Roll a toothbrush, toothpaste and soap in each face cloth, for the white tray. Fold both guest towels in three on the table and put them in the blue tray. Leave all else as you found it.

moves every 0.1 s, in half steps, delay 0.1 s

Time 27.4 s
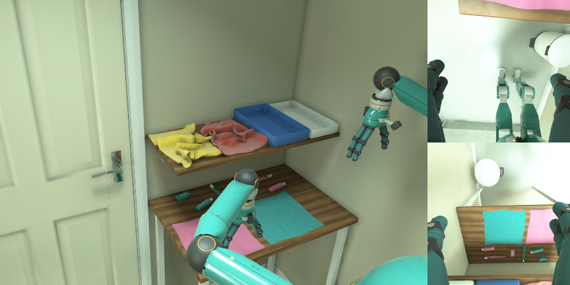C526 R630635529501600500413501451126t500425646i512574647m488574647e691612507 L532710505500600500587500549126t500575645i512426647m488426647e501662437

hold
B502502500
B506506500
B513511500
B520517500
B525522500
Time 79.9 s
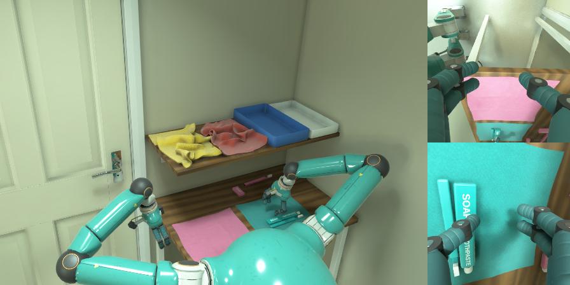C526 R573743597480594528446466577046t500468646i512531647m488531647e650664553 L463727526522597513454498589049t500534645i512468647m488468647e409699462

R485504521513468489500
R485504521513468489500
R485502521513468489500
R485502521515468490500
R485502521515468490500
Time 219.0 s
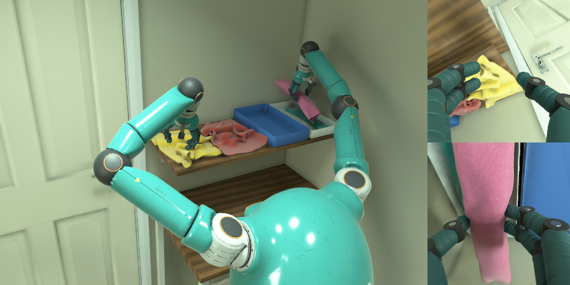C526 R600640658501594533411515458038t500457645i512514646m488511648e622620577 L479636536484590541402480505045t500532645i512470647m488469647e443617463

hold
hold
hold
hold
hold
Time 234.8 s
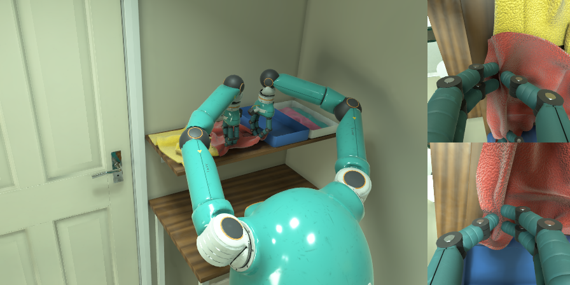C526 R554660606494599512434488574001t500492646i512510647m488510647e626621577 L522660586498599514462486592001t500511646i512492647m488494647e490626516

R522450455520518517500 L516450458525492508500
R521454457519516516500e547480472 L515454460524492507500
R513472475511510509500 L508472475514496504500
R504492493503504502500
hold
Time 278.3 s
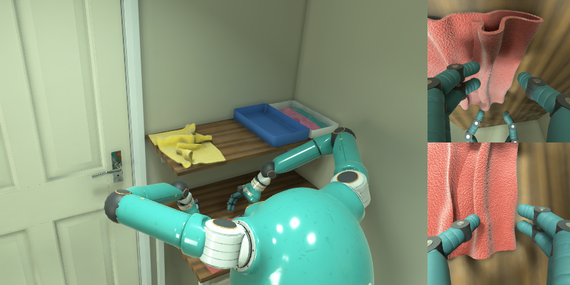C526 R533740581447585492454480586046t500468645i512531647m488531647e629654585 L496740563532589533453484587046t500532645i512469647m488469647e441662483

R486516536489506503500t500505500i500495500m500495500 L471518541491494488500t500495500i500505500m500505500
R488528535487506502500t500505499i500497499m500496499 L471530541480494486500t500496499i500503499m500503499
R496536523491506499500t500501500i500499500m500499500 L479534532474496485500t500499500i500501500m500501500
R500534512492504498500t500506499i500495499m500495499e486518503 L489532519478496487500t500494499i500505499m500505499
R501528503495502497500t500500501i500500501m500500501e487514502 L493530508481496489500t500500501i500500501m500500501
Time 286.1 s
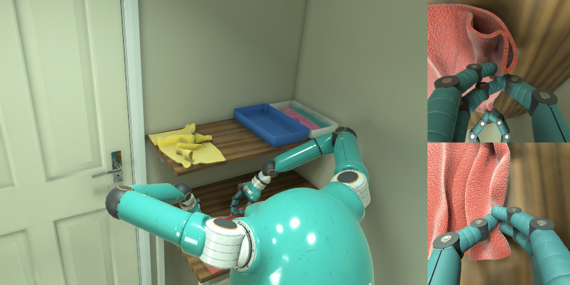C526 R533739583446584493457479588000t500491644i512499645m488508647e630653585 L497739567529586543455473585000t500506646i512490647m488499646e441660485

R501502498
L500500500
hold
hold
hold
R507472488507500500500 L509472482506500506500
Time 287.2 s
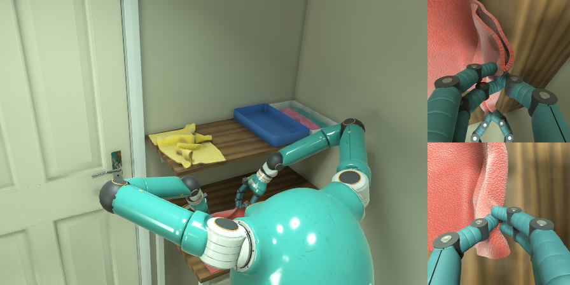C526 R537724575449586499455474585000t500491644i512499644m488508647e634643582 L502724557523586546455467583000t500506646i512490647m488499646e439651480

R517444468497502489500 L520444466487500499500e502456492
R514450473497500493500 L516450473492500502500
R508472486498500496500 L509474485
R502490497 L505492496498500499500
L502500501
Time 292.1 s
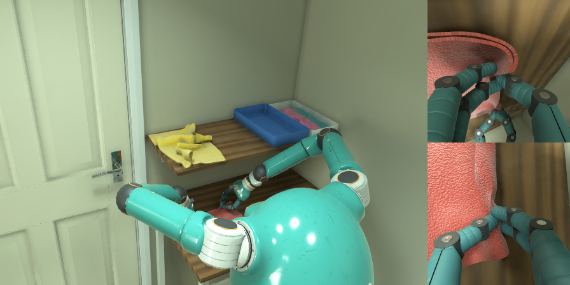C526 R522746603439578513458454579000t500492644i512499644m488508647e617656587 L488747583521582554457458580000t500506646i512490647m488499646e447662493

R499496502t500494500i500512502m500504499 L499496502t500504498i500497499m500491500
R499492502502500501500t500484501i500517501m500515499 L498492503t500518500i500487500m500483501
R501490498503500502500t500482501i500523501m500519499 L499488502502500501500t500521500i500483500m500478501
R505484496508500502500t500486501i500519501 L501480498508500507500t500518500m500481501e496482495
R508474491511502502500 L502472492512498512500e491484488
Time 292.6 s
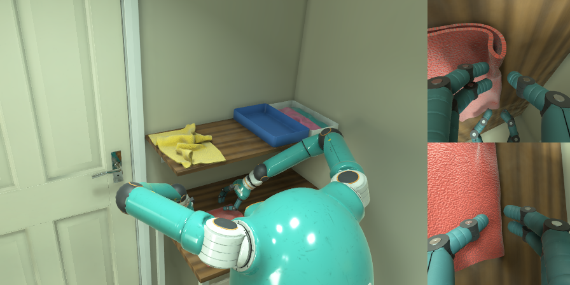C526 R522745603438578514458453578021t500478645i512514646m488519646e618656586 L488745584521581554458458580020t500520646i512480647m488485646e447662493

R516466477512506496500t500498500 L510466476509496512500t500503500e485486479
R524464460509508489500 L518466455502494513500e485484479
R538474441499510478500 L527474432487492511500e493470489
R547484425490510471500 L535484418471490506500e503460499
R552490417486510466500 L539490411465490505500e509458508
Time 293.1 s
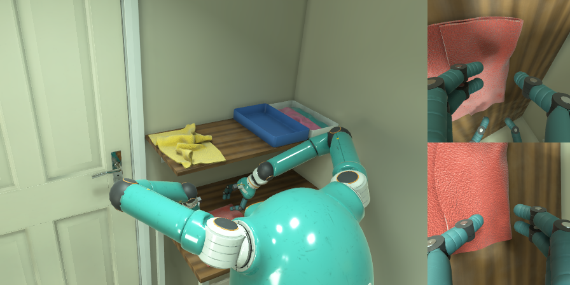C526 R529736593448583522458453578037t500472645i512526646m488527646e625654586 L492737572509583554459453578038t500528646i512473647m488473647e444656489

R553496415484510465500 L540494410462492505500e512462514
R550504416482508464500 L538504413460494504500e517472519
R548512419482506464500 L535514418460494504500e521482524
R546516423484506465500 L533518422461496503500e521490527
R546522423484506465500 L534522423461496503500
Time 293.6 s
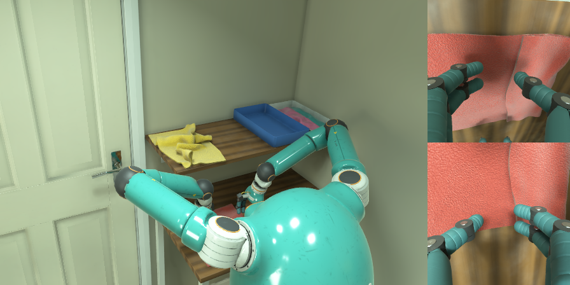C526 R544737571478597512454479586037t500472645i512526646m488527646e620646585 L501737548502597524455479587038t500528646i512473647m488473647e447647492

R545536424483506466500 L534534427466496503500
R540544433483508474500 L531544437471496501500
R526534457489506484500 L518534462481496500500
L507512488
hold
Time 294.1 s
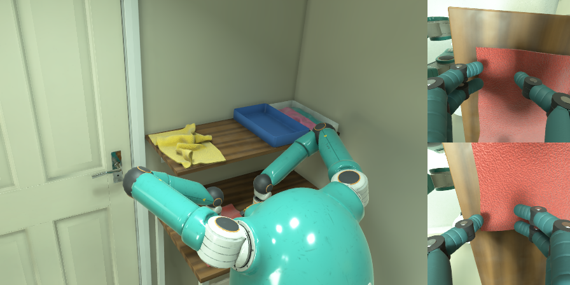C526 R553745555500600501456499590037t500472645i512526646m488527646e611651587 L508746533500600500452500588038t500528646i512473647m488473647e451652498

R500500500 L500500500
R500504500 L500504500
R499524502 L502522501
R501540503e490522501 L503540502
R501534503 L502534501
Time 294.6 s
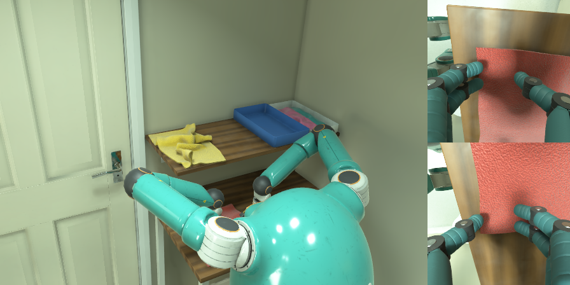C526 R553749555500600500456500590037t500472645i512526646m488527646e610652587 L508749533500600500452500588038t500528646i512473647m488473647e452653499

R499518502 L500516500
R500510500 L500510500
R501508498 L500510500
R500506500
hold
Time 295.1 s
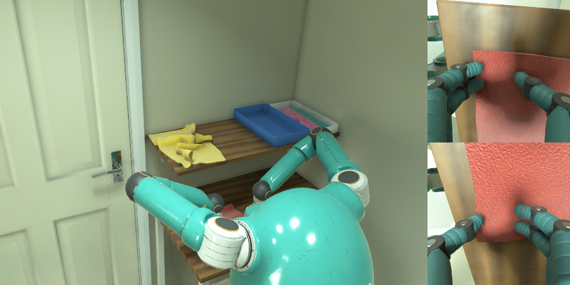C526 R553753555500600500456500590037t500472645i512527646m488527646e609655587 L509753533500600500452500588037t500528646i512473647m488473647e453657500

Lt500500499
Rt500499500m500500501
Rt500503500i500496500m500497500 Lt500495500i500504500m500504500
R501504498t500504500m500496500 L500504500498500499500t500496500i500505500m500505500
R501506498502500501500t500504500i500495500m500496500 L500506500497500498500t500496500
Rt500504500i500496500m500496500 Lt500495500i500505500m500505500
Rt500504500i500496500m500496500 Li500504500m500505500
Rt500504500i500496500m500496500 Lt500496500i500504500
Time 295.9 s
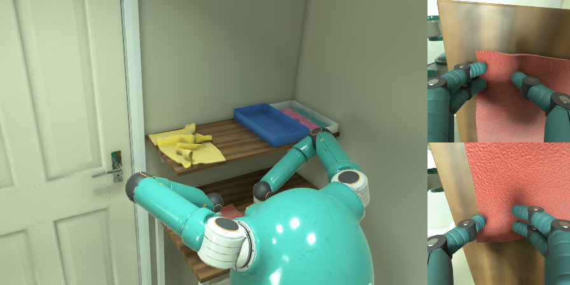C526 R553753555499600501456498590030t500476645i512523646m488524646e609655587 L509753533501600498452502588029t500524645i512478646m488478646e453657500

Rt500504500i500496500m500496500 Lt500495500i500504500m500505500
Rt500504500i500496500 Li500504500
Rt500504500i500496500m500496500 Lt500496500i500504500m500504500
Rt500504500i500496500 Lt500496500i500504500m500504500
Rt500504500i500496500m500497500 Lt500496500i500504500m500504500
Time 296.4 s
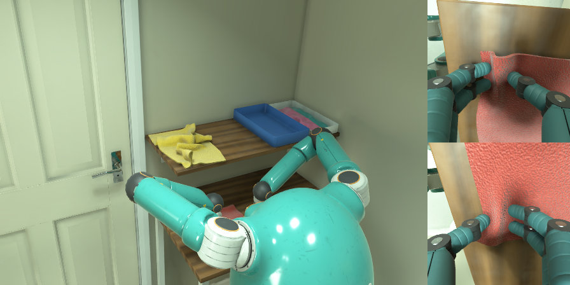C526 R553753555499600501456499590021t500481645i512519646m488519646e609656587 L509753533501600499452502588018t500519645i512483646m488483646e453657500

Rt500504501i500496501m500497501 Lt500496500i500504500m500504500
Ri500496501m500497501 Lt500496500i500504500m500504500
Rt500504500i500495500m500496500 Lt500496500m500504500
Rt500505500i500494500m500495500 Lt500496500i500504500m500504500
Rt500505500i500494499m500495500 Lt500501500m500505500
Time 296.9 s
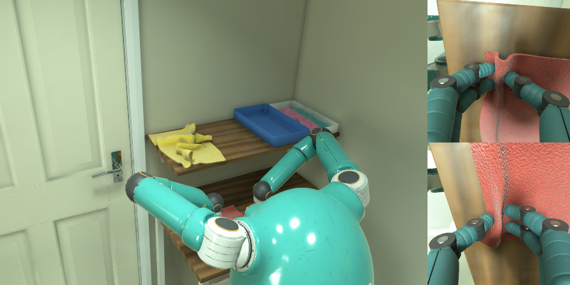C526 R553753555499600501456498590011t500486646i512515647m488515647e609655587 L509753533501600499452502588009t500515645i512488646m488488646e453657500

Rt500505500i500494499m500496500 Lt500501500i500504500m500505500
Rt500505500i500494500m500495500 Li500505500m500505500
Rt500501500m500495500 Li500505500m500505500
Rt500500499i500499499m500495500 L497506501i500506500m500506500
Rt500500499m500494500 Li500501500m500506500
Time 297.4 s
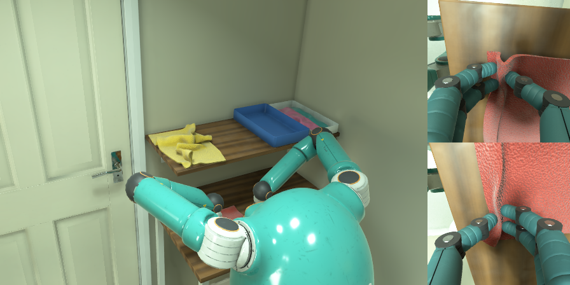C526 R553752555499600502456498590004t500489646i512510648m488511647e609655587 L509753533501600498452502588007t500517646i512490647m488493647e453657500

Rm500493499 Lt500498499i500503499m500502499
Rt500504499i500496499m500497499 Lt500494498i500506498m500504498
Rt500507497i500494498m500495497 Lt500490497i500508497m500507497
Rt500510496i500492497m500493496 Lt500490496i500509496m500508496
Ri500492497m500493497
Li500508497
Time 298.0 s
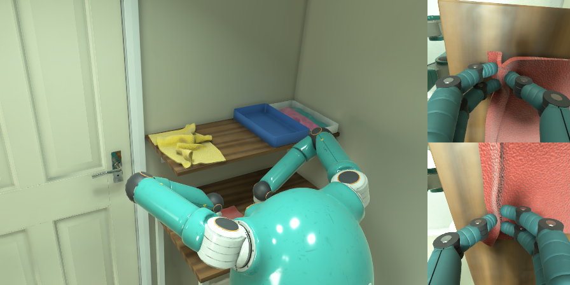C526 R553753555499600502456498590002t500490645i512510646m488509646e608655587 L509753533501600498452502588005t500516646i512492647m488496647e453657500

hold
Lm500506498
R502496501 L498496499500500500500
R502480501497500498500 L498480499503500502500
R497460510503500502500 L495460509509500505500e500464496
R492444516512500507500 L490444520515500509500e501450494
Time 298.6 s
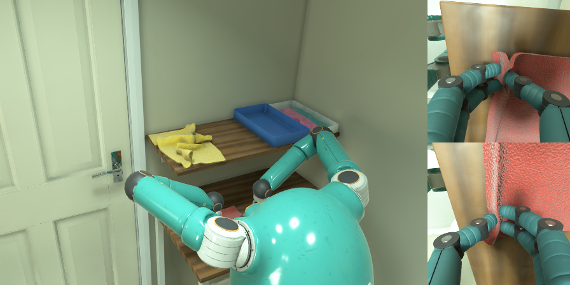C526 R553750556500600501456499590002t500490645i512509646m488509647e609654587 L508750533500600500452500588001t500515645i512495645m488497646e452656499

R484438530520500510500 L482440534522500511500e499450490
R477442542523500512500 L474442547524500510500
R470450559525500513500 L465450563525502508500
R466464568525500513500 L459464573527502505500
R461482572523500512500e497490498 L456482578527502505500
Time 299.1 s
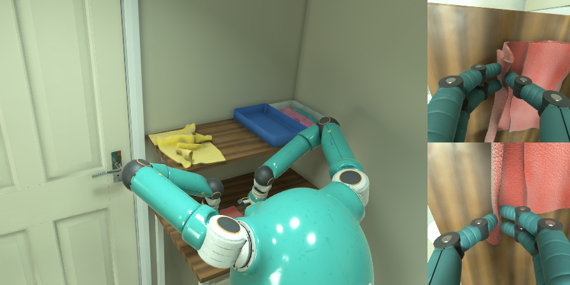C526 R547734568489597521457477587002t500490645i512509646m488509647e612644585 L502735546492597522454477586001t500515645i512496645m488497646e451644497

R459498576521500512500e490502501 L452498581527502505500
R460518574517500510500e486516503 L454518577522502502500t500491497e496522500
R466536568513500505500e483530506 L457536572517504499500e497534505
R470544561505500503500e479532504 L465544563509504496500
R476554551497500498500 L470554550499502495500
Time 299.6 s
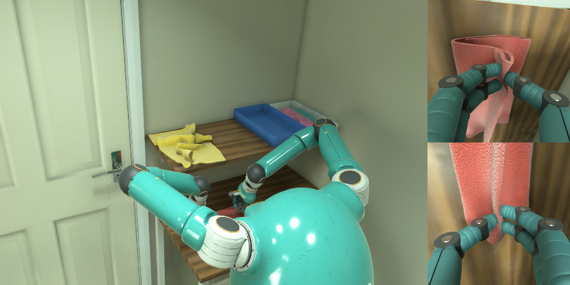C526 R537737587482592535460460583002t500490645i512509647m488509647e610646586 L490738568492591541456460580001t500515645i512496645m488497646e449648495

R485540533 L481542533
R495520513498500499500 L490520513499500497500
hold
L499502497
hold
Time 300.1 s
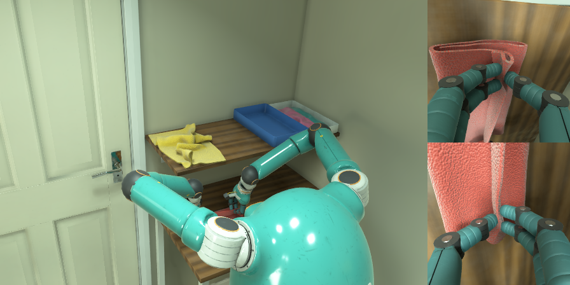C526 R534744593482593534460462583002t500490645i512509647m488509647e606651586 L487744573495592540455462581001t500515646i512496645m488497646e450654498

hold
R502500497497500498500 L502502492498500499500
R504498493493500496500 L506500485495500497500
R504498493493500496500 L509500482492500498500
R506504494494500499500 L509504485492500498500
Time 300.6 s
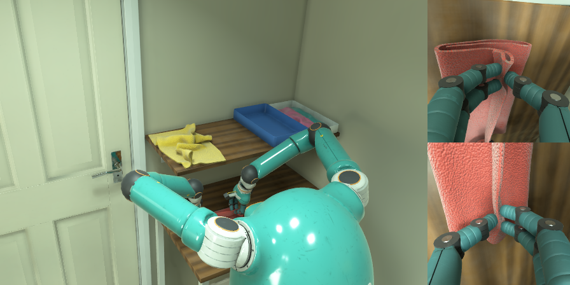C526 R534744592484594531459465585002t500490645i512509647m488509647e606650586 L488744571496592538455465582001t500515646i512496645m488497646e450654497

R505506496 L507506488
R504504498498500499500
hold
hold
R498500503502500501500 L498500503502500501500
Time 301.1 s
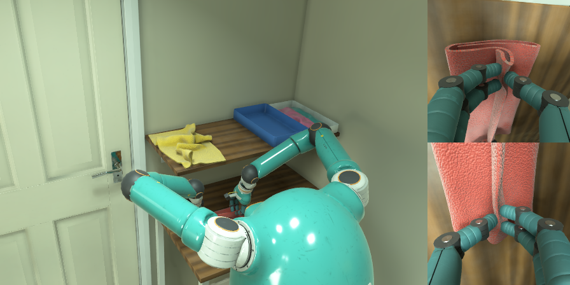C526 R535744591485595529459468585002t500490645i512509647m488509647e607651586 L489745569497593535455467583001t500515646i512496645m488497646e450654497

R496500507503500502500t500504498i500497498m500497498 L495500509504500500500t500495498i500499500m500501499
R495502509503500502500t500492500i500508500m500508500 L494502510504500500500t500505499i500487501m500487500
R494502510505500503500t500480500i500519500m500519500 L491502511505502499500t500515500i500476502m500478501
R493500512508500502500t500478500i500520500m500520500 L493500512508502498500t500517500i500476501m500476500
R494498510508500502500t500485500 L493498512511502497500m500482500
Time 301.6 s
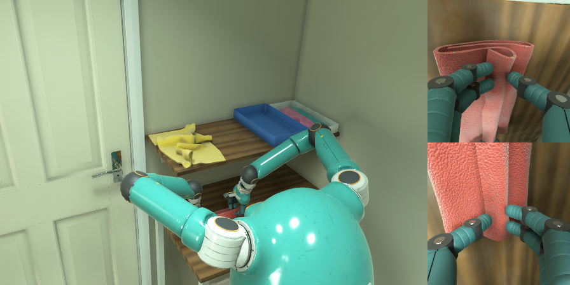C526 R534744594483593532460464584025t500478645i512521647m488520647e606651586 L488745572497592539455464582025t500524645i512480647m488483647e450654497

R494498510507500504500i500507500 L493498512514504497500
R494498510509500505500 L490498513514504497500
R493496512509500505500 L493498512513504498500e493502489
R491496511509500505500 L493496512513504498500
R494496510509500505500 L493494512513504498500
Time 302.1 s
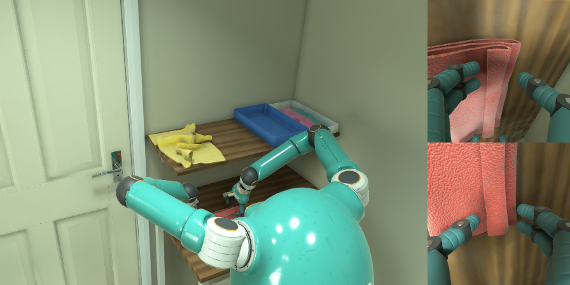C526 R532743597479590539461456581045t500468645i512531647m488531647e606652586 L486744576501587550457455578046t500532645i512469646m488469647e447656494

R496496507507500504500 L493496508510502499500
R497496505 L497496505
R499498502502500501500
hold
hold
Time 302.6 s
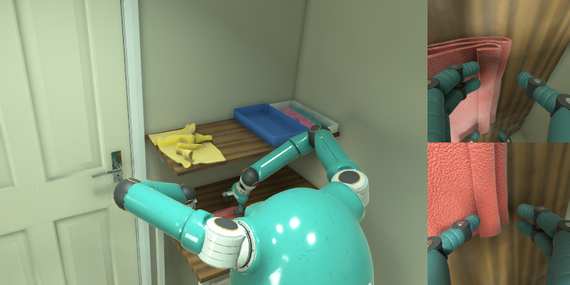C526 R531743598477587543462452579045t500468645i512531647m488531647e606652586 L485743577502584555458451576046t500532645i512469646m488469647e446657492

R498514496495498501500 L505512503492498502500
R494528494492496502500e497510501 L508522507485494505500
R490522508492496505500 L501518517488494504500
R486506524497496510500 L489506526496498502500
R483498532497494512500 L483498529503502499500
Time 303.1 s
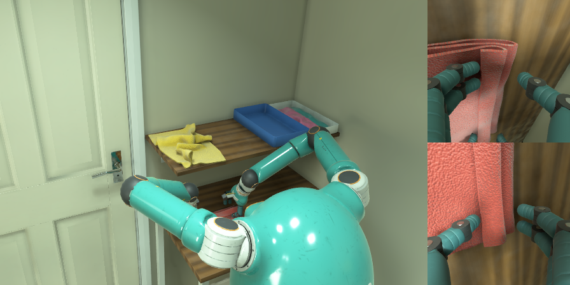C526 R529746599474589538462454580046t500468645i512531647m488531647e606654586 L485746580498588548456456578046t500532645i512469646m488469647e449658496

R484498530498492515500 L482496526507504497500
R486494531500490519500 L482492526510506494500
R487488530502490520500 L481488528513506494500
R486486527503492518500 L482486526516506493500
R487488525502492515500 L484488523515506495500e492502490
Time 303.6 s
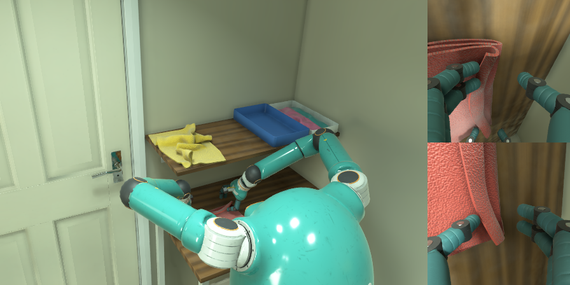C526 R525744607458583535463448577046t500468645i512531647m488531647e612656587 L480744587504583555458451577046t500532645i512469646m488469647e449659496

R492492516 L489492514509504496500
hold
hold
hold
hold
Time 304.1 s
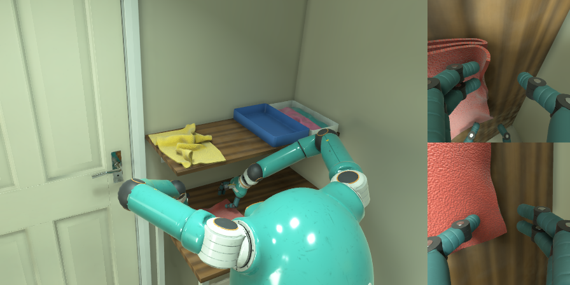C526 R523743610453581535463446576046t500468645i512531647m488531647e615657587 L479743590507580560459448575046t500532645i512469646m488469647e448660495

hold
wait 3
R503494488504500498500t500501500i500499500m500499500 L509494489500500504500
R507486472504502493500t500506499i500495499m500495499 L522486476500500507500t500493499i500505499m500505499
R515486455498506485500t500502500i500498500m500498500e487474499 L535486460492496509500t500498500i500502500m500502500
R519494444490508478500t500507499i500495499m500494499e473468498 L547496449482492510500t500492499i500507499m500507499
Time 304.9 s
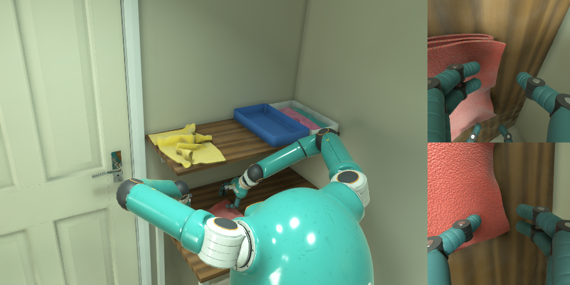C526 R525741606456582537463446575040t500471645i512528646m488528646e615656587 L482741586504581559460447575041t500529645i512471646m488471646e447659494

R521502438488508474500t500499500i500501500m500501500e467472497 L553502446476490509500t500501501i500500501m500499501
R523508437484508472500e466480498 L554506444470490508500
R525510435483506474500t500497501i500502501e466486498 L554512444468490507500
R524514440486506477500e470494499 L551518449472492504500t500502500i500499500m500499500
R513508463492504486500 L531510472483496501500
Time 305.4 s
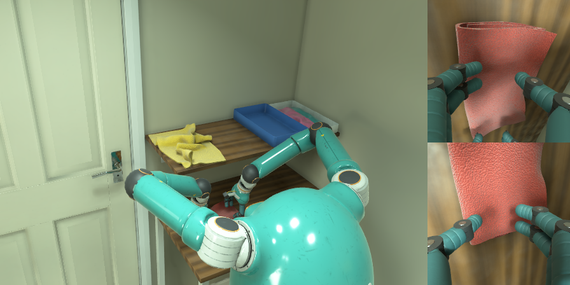C526 R531743589478594527457466584041t500470645i512529646m488528646e607650586 L495743571493592538457463582040t500529646i512472647m488471647e452654499

R503504488 L511502490
L500500500497500501500
hold
L500500500
R500502500498500499500 L500504500498500499500
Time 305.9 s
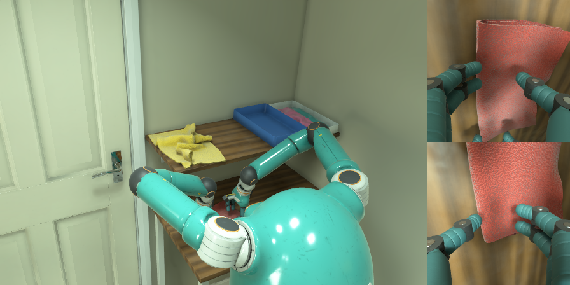C526 R532744586483595526457469585041t500470646i512529647m488528646e604650586 L498743568492594533456467584041t500530645i512471647m488471647e455654502

R499520502493498491500 L499522502485500498500
R499536502488498486500 L501540503473500498500
R499534502488498488500 L502536504476500497500
R499520502492500493500 L501520503486500496500
R500514500493500496500 L500512500491500495500
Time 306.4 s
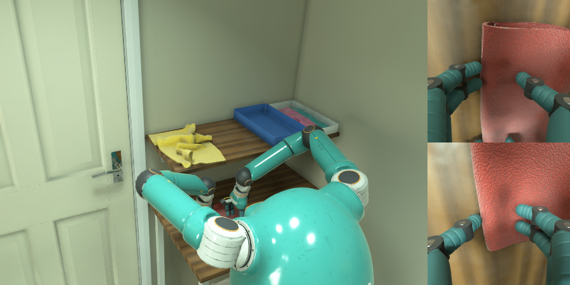C526 R533750586490598518454479586041t500470646i512529647m488528646e601653586 L498750569494598518456481588042t500530645i512471647m488471647e459658506

R500512500495500497500 L501512498493500496500
R500508500497500498500 L500508500
hold
hold
hold
R500502500t500505500i500495500m500496501 L499502502t500495500i500505500m500505500
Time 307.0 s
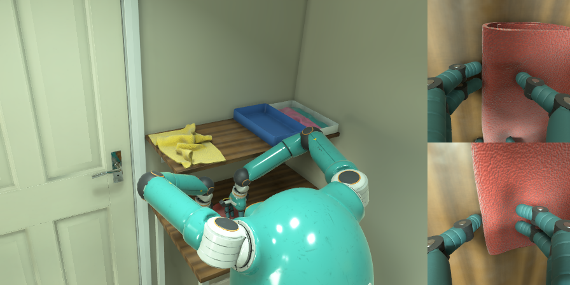C526 R533752586492599515454483587041t500470646i512529647m488529646e600655586 L498752568496599514455486588042t500530645i512471647m488471647e460660507

R500504500
Rt500505500i500494500m500495500 L500502500t500495500i500505500m500505500
Rt500505500i500494500m500494500 Lt500495500i500505500m500505500
Rt500505500i500494500m500494500 Lt500495500i500505500m500505500
Rt500506500i500493500m500494500 L500502500t500495500i500505500m500506500
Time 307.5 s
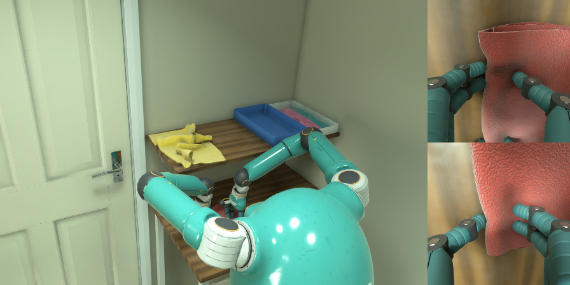C526 R532752586492599515454483587032t500476646i512525647m488525647e599655586 L498752568496599514455485588032t500526646i512477647m488477647e460660507

Rt500506499i500493499m500494499 Lt500494500i500505500m500506500
Rt500506499i500492499m500493499 Lt500494500i500506500m500506500
Rt500506500i500492499 Lt500496500i500506500m500506500
Rm500494500 Lt500499499i500506499m500507499
Rt500505500i500498499m500494500 Li500507499m500507499
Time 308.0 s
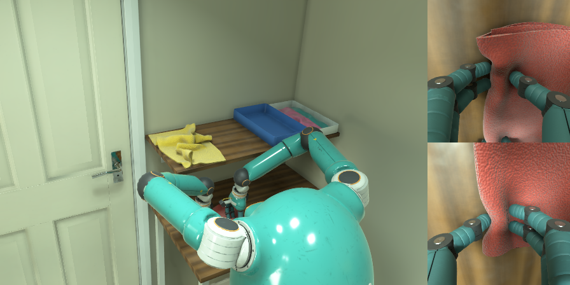C526 R532752586492599515454483587020t500482646i512520648m488519647e599655586 L498752568496599514455485588021t500522647i512483647m488484647e460660507

Rt500507499i500498499 Lm500507499
Rt500503499i500496499m500498499 Li500506500m500506500
Rt500506497i500493498m500495498 Li500505500m500506500
Rt500509496i500490497m500492497 Lt500499500i500506500m500506500
Rt500511496i500489497m500491497 Li500507499m500507499
